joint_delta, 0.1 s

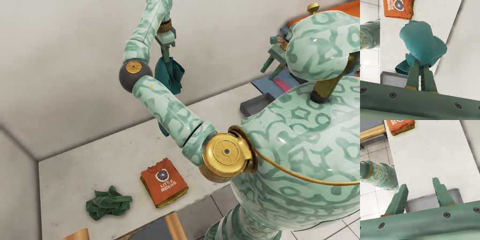R joints 89 68 -90 111 -90 79 -72, 409 -236 1245, 3 53 -85, 100 -5 0, 50. L joints 109 26 -88 66 149 -132 1, 532 189 1395, 1 0 -100, 100 1 1, 6. Torso joints 551. Base. Camera -216 424 1914, 62 -22 -75, -40 -91 -6

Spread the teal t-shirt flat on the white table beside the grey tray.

R454528526487592443451500 L514496492521519502525501 B500500500
